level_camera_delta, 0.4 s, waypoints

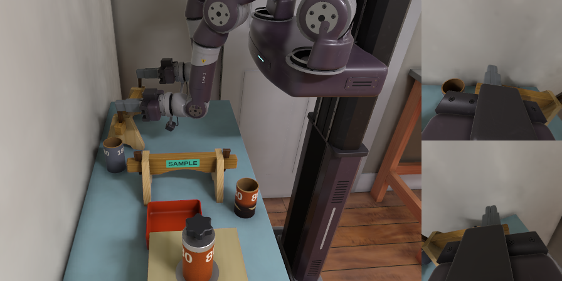R -220 480 1107, -99 11 7, 8 8 99, 0. L -239 482 879, -99 11 10, 9 -8 99, 0. Base. Camera 644, 2 56 83, 100 -4 0

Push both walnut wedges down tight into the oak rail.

R497499502500500500505 L497498501500500500501 B500500500
